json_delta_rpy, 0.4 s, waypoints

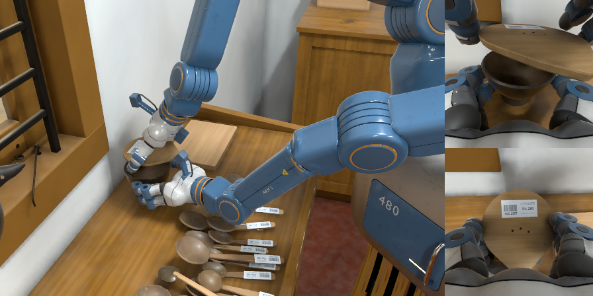R 485 -434 906, 30 -47 -83, -78 -62 7, 101, tips 0 -64 117, 15 54 119, -15 66 117. L 482 -410 837, 45 -88 -15, -87 -47 13, 84, tips 0 55 116, 16 -53 117, -15 -49 117. Camera 731 377 1448, -39 -74 -55, -89 46 -1

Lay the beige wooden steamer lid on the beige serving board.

{"right": {"position": {"x": -128.7, "y": -89.9, "z": -9.2}, "rotation": {"roll": 0.0, "pitch": -0.1, "yaw": -8.0}, "grip": 0.75, "thumb": {"thumb_x": 0.0, "thumb_y": 7.5, "thumb_z": 1.8}, "index": {"index_x": 0.0, "index_y": -0.1, "index_z": 0.1}, "middle": {"middle_x": 2.0, "middle_y": -15.0, "middle_z": 3.0}}, "left": {"position": {"x": -0.2, "y": -0.2, "z": 0.2}, "grip": 0.60, "thumb": {"thumb_x": 0.0, "thumb_y": -2.3, "thumb_z": 0.3}, "index": {"index_x": -0.5, "index_y": 3.8, "index_z": 0.1}, "middle": {"middle_x": 0.0, "middle_y": -0.2, "middle_z": 0.0}}}
